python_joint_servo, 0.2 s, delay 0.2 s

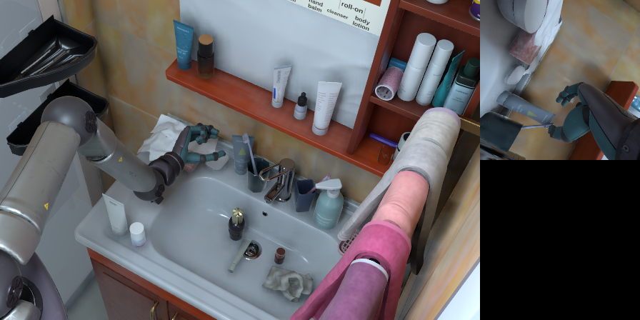R joints -43 94 -17 69 24 -60 -75, 685 292 255, 94 -29 -17, 30 95 0, 50, tips 15 14 124, 24 79 125, 6 79 125, -10 40 66, -21 39 60. Torso joints 937. Camera 113 -543 1542, 37 47 -80, 82 -57 4
arm.servo_j([-0.756, 1.637, -0.303, 1.201, 0.418, -1.040, -1.301])
arm.gripper.move(0.050)
arm.move_thumb(0.015, 0.014, 0.124)
arm.move_index(0.024, 0.079, 0.125)
arm.move_middle(0.006, 0.079, 0.125)
arm.move_ring(-0.010, 0.040, 0.066)
arm.move_little(-0.021, 0.039, 0.060)
torso.move(0.937)

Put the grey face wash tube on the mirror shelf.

arm.servo_j([-0.669, 1.684, -0.227, 1.101, 0.352, -1.027, -1.366])
arm.gripper.move(0.043)
arm.move_thumb(0.015, 0.020, 0.124)
arm.move_index(0.023, 0.076, 0.125)
arm.move_middle(0.006, 0.076, 0.125)
